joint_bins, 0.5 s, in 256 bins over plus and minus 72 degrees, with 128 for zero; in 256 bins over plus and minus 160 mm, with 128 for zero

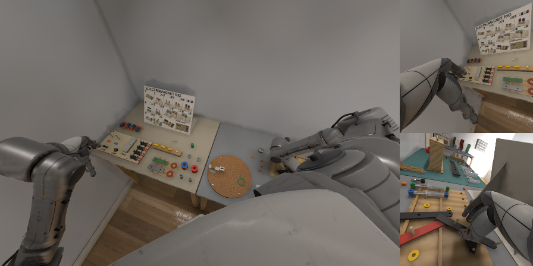R joints 18 77 -86 93 62 -71 -153, 200 -689 51, -2 -29 -96, -96 -26 10, 32, tips 15 27 134, 25 75 135, 7 75 135, -11 44 71. L joints 20 30 -20 144 19 -115 43, 498 233 392, 0 0 -100, -100 0 0, 104, tips 9 10 133, 25 -112 135, 6 -113 135, -11 -113 131. Torso joints 938. Base. Head -24 52. Camera 123 -33 850, 56 -25 -79, -41 -91 0

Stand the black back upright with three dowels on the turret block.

127 124 128 122 128 130 128 78 128 128 128 128 128 128 128 128 128 128 128 128 128 128 128 128 128 128 128 255 128 128 128 128 128 128 128 128 128 128 128 128 128 128 128 128 128 128
